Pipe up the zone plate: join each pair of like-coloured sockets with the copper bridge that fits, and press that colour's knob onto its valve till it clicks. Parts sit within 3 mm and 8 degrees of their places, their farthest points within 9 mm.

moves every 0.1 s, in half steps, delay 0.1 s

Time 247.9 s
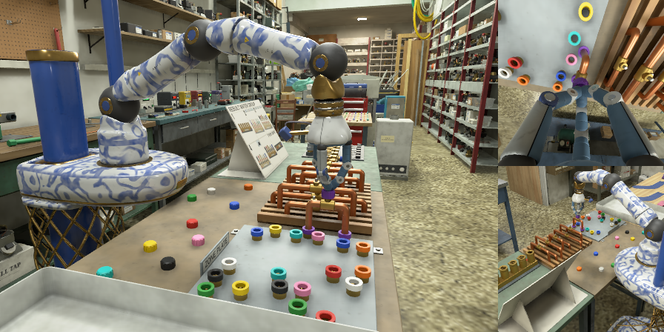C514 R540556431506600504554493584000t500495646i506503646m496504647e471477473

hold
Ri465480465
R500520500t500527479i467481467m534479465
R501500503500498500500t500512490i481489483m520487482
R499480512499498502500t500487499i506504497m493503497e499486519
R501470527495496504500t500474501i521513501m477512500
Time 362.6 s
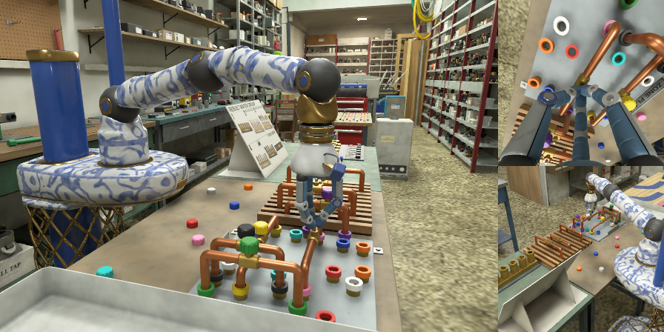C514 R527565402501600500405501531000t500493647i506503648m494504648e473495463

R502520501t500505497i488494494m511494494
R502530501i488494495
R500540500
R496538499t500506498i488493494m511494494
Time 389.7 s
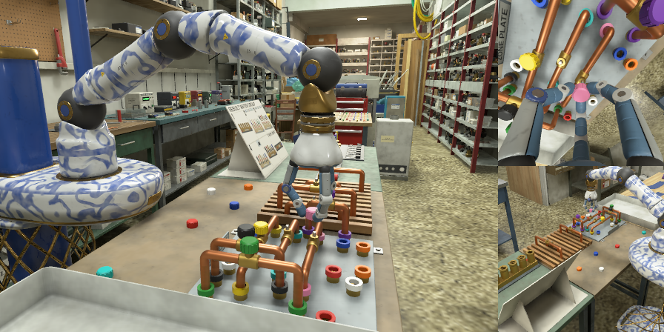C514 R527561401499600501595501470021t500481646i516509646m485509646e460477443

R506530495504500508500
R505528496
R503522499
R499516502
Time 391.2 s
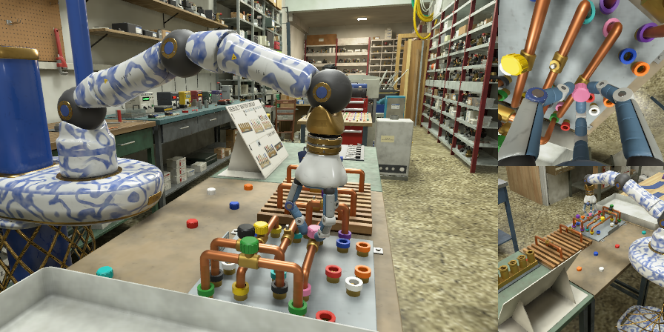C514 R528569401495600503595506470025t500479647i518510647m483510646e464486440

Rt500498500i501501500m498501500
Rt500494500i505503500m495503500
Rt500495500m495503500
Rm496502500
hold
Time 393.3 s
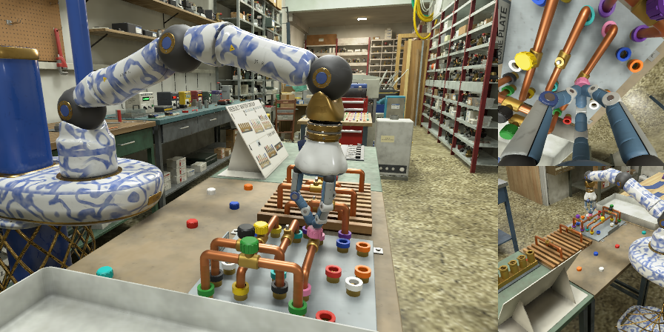C514 R528564401495600503595506470000t500493647i506503647m493504647e463484441

R499510502t500506498m506497497
R496514502
R495522504t500516491i480488486m519489487
R495530504t500526482i468481472m531482473
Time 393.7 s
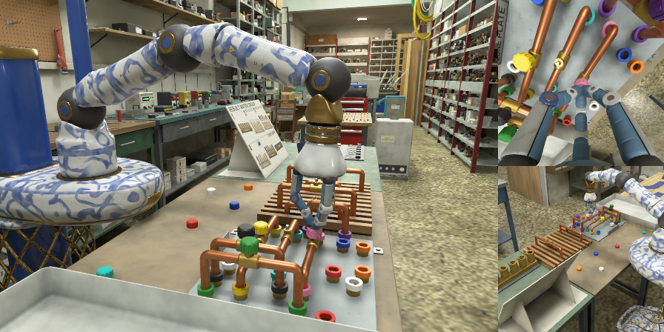C514 R528565401495600502595505470000t500493647i506504647m493504647e463484441

R496530502t500531476i463478462m536479463
Ri464479463m536480464
Rt500530477i464479464m535480465
hold
R498522499t500529478i465479465m535480466
R496504499t500519486i475485478m525486478
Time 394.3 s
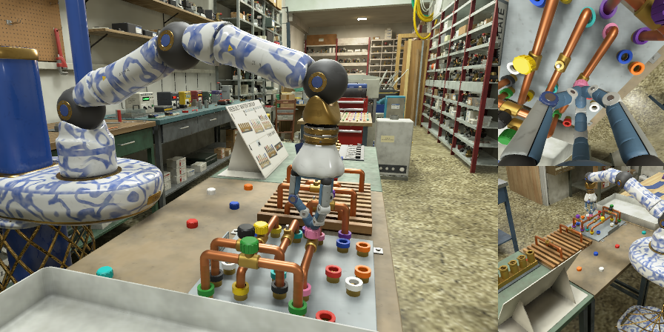C514 R527565402496600502595505470000t500495646i504503646m495503646e462483441

R493480500500500500500t500497496i498498494m502499494
R483462500500502500500t500481500i516509500m485509500
R468452500t500481501i518510501m483511501
R451458497500504500500m485509503
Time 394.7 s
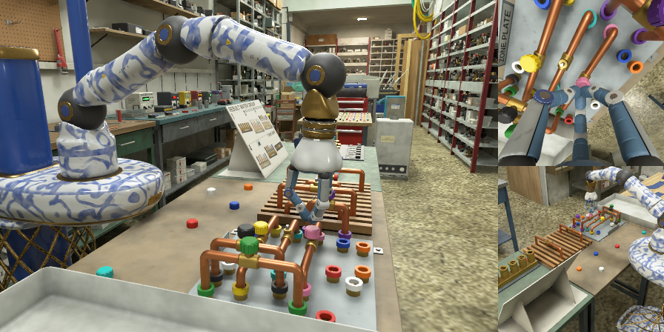C514 R525560402496600502595505470013t500483645i511506645m488507644e459476443

R431464494500506500500t500494501
R411476495500506500500e449424521
R400492494500508500500i501501500e446430521
R396506496500508500500
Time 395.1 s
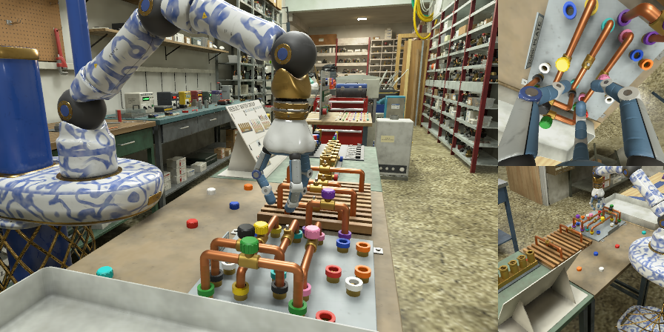C514 R511554401497600502594504466036t500474647i523513647m477513646e451463445

R394514495500508500500
R395518493500508500500
R397524494500508500500
R397526494500508500500
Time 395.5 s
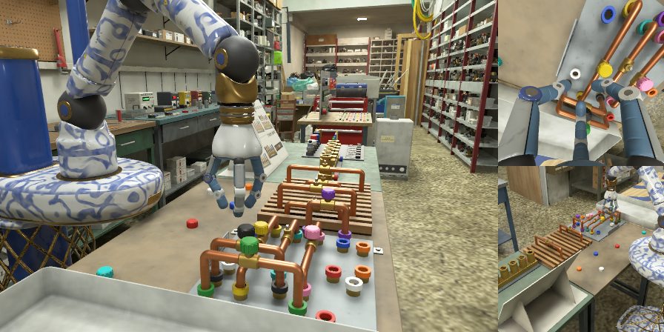C514 R489556400498600502592502461037t500474647i523513646m477513646e439452448

R399528495500508500500
R400528494499508502500
R400530494499508502500
R400532494500508500500
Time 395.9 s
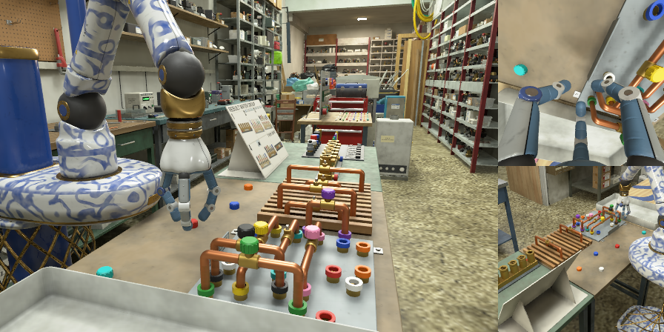C514 R467562398499600501589501455037t500474647i523513646m477513646e430446448

R400534494500508500500
R402536493500508500500
R404540494500506500500
R416538495500506500500
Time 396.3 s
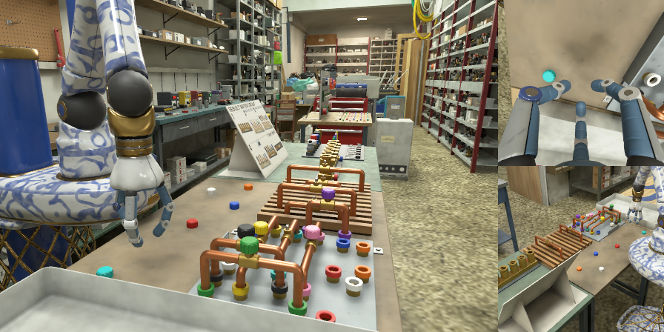C514 R445569397500600501587501450037t500473647i523513646m477513646e423443444

R430534495499506502500
R451524497499504502500
R471516500
R488506499
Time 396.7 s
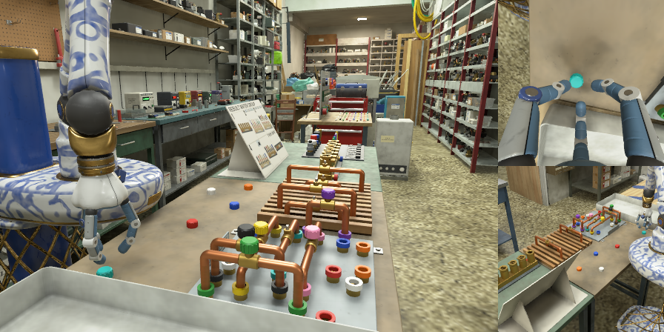C514 R429577397500600501584500446037t500473647i523513646m477513646e419444438

R497502498
R500500500
hold
hold
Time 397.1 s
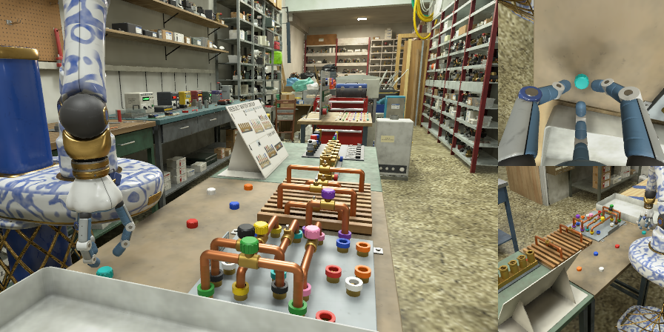C514 R428578397500600500584501446037t500473647i523513646m477513646e419445438

hold
hold
R501510498498502499500
R501520498
R501532498
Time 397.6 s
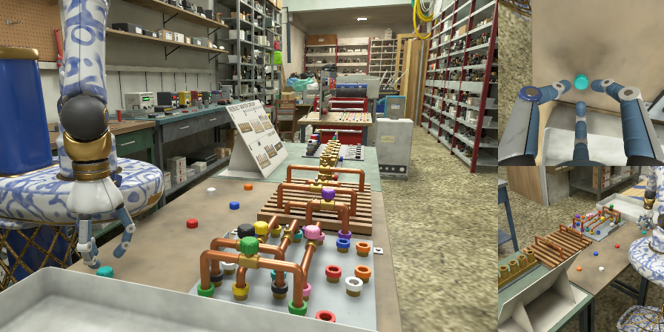C514 R429580396500600500584500446037t500473647i523513646m477513646e419446437

R500538500
R500532500
R500520500t500503500i498499500m502499500
R500510500t500505500i496498500m504498500
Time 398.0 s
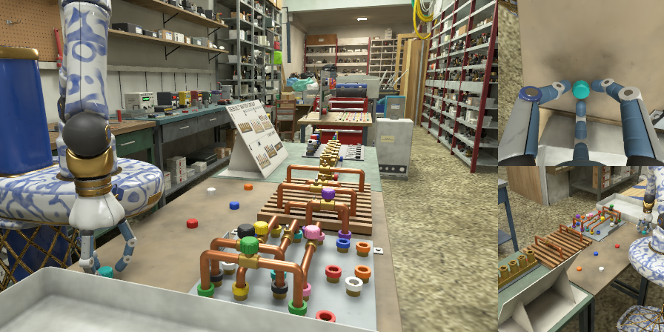C514 R429586396500600500584500446036t500474647i523513646m477513646e421449431

R500506500t500505500i496498500m504498500
Rt500505500i496498500m504498500
Rt500505500i496498500m504498500
Rt500505500i496497500m504498500
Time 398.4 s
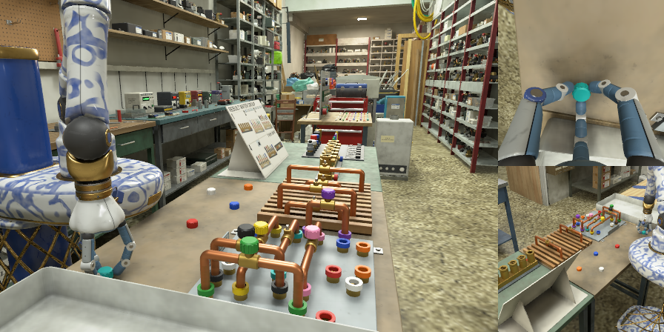C514 R429587396500600500584500446025t500480647i518511647m482510647e421450431

Rt500501500i500499500m501500500
Rt500506497i493496496m507496496
Rt500511494i485492492m514491492
Rt500515492i481489489m519489489
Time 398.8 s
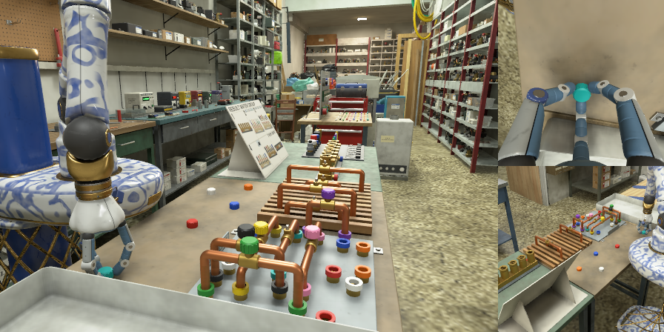C514 R429587396500600500584500446023t500482647i517510646m483510646e421450431

hold
hold
R500488500
R502474501
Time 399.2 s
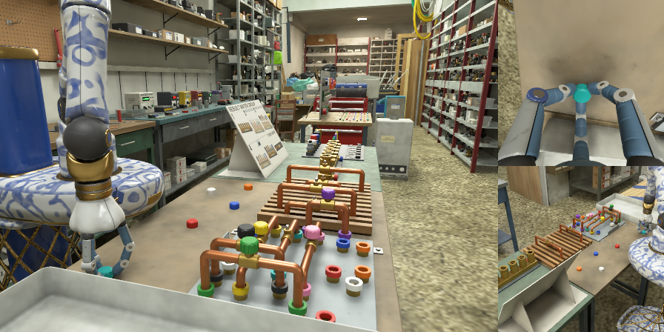C514 R429587396500600500584500446021t500483646i516510646m484509646e421450431

R503460502
R510450502500502500500
R528438505500506500500
R548430509500508500500
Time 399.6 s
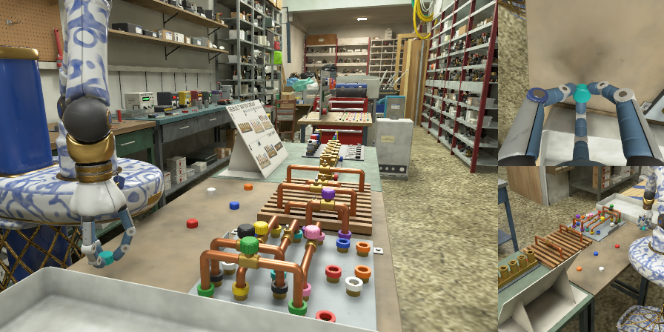C514 R430578397500600500583500445021t500483646i516510646m484509646e420445437

R571434510500512500500
R589446513502516501500
R601460516502516501500
R605472517501516498500
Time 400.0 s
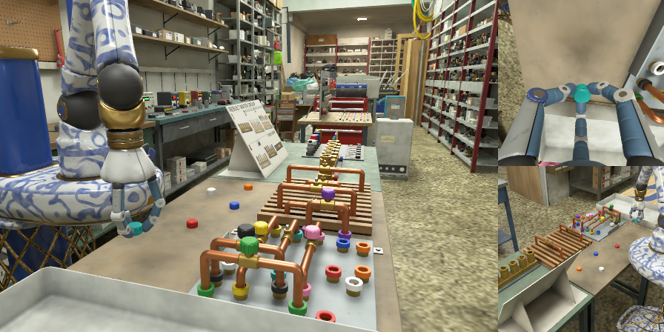C514 R447564399500600500578500437021t500483646i516510646m484509646e421441448

R608480516501518498500
R608486516501520498500e552522516
R609488515500520500500
R611488516498518499500
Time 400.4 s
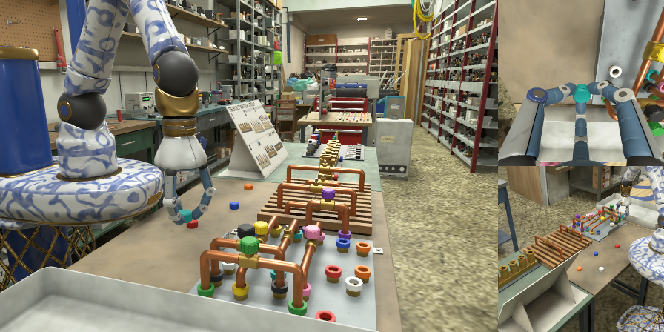C514 R470561402500600500568500427021t500483646i516510646m484509646e430444452

R609490515499518497500
R608492516499518497500
R610494517501518498500
R608496516501518498500
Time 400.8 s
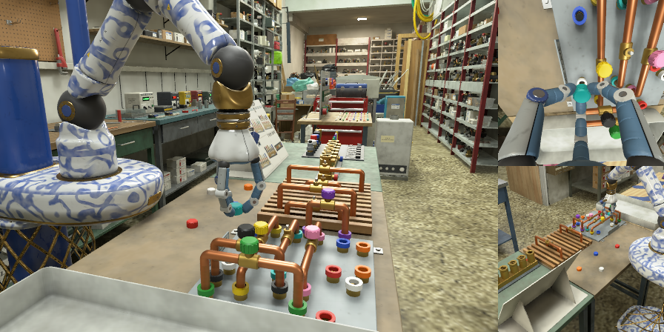C514 R494559405500600500558500418021t500483646i516510646m484509646e442451454

R596500513499516497500
R582504511499514497500t500513494i483488490m518491490
R559506507499510497500
R537506503498506499500
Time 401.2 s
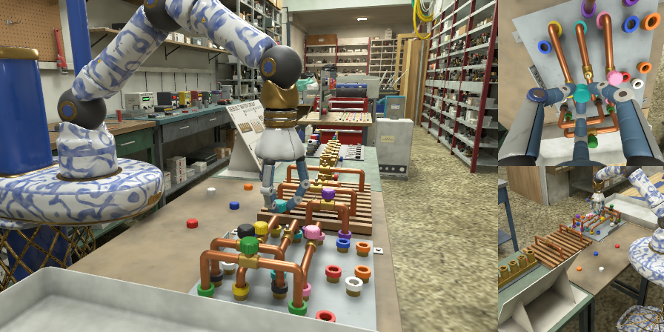C514 R513559408500600500548500412021t500483646i516510646m484510646e453462455

hold
R504500501
R500500500501500498500
hold
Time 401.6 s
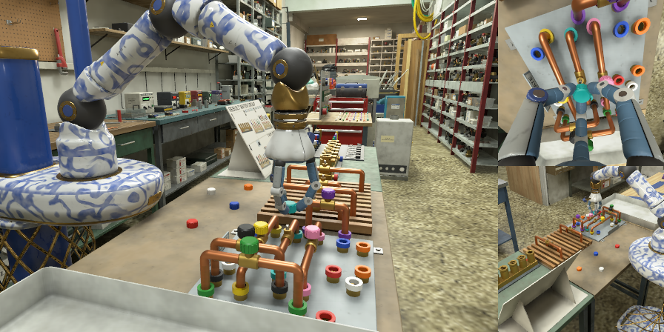C514 R517560409500600500546500411021t500483646i517510646m484510646e456465454

hold
hold
hold
R496504499499500497500
R494510498498500496500
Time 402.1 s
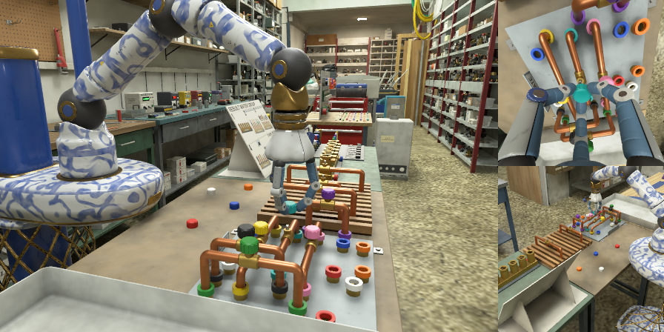C514 R516560409501600500546499411021t500483646i517510646m484510646e455464454

R494520501498500496500
R496530502498500496500
R499530502
R500522500
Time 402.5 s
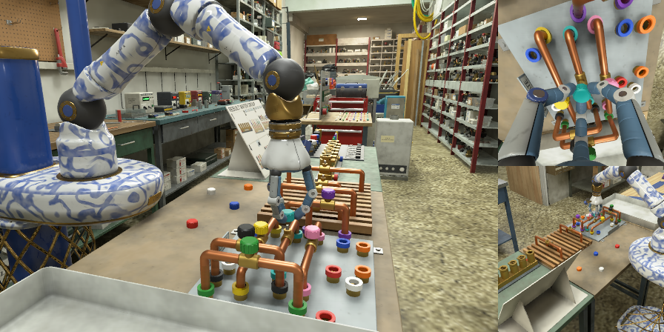C514 R515566409504600498546497411021t500483646i517510646m484510646e455465455

R501514498
R500512500
R500510500
R500508500
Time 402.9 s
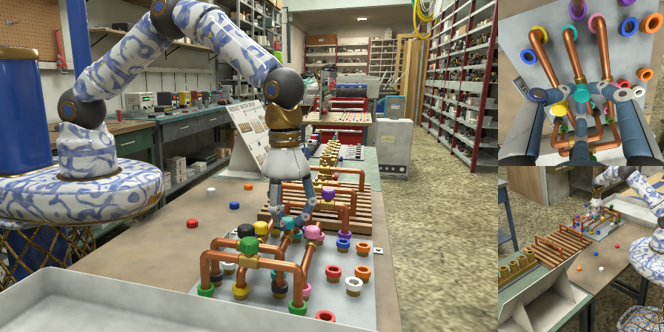C514 R515569409504600498546497411021t500483646i517510646m484510646e456466454

hold
R498502499
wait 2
Rt500507497i491495496m509494496
Rt500501500i499500500m500500501
R501500498t500499500i501500500m499501500
Rt500499500i501500500m499501500
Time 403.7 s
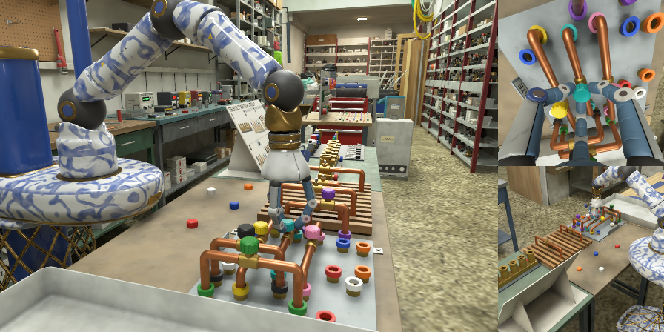C514 R515569409504600498546497411023t500482647i518510646m483510646e456466454

Rt500498499i501501499m499501499
Rt500498500i502501500m498501500
Rt500494500i505503500m495502500
hold
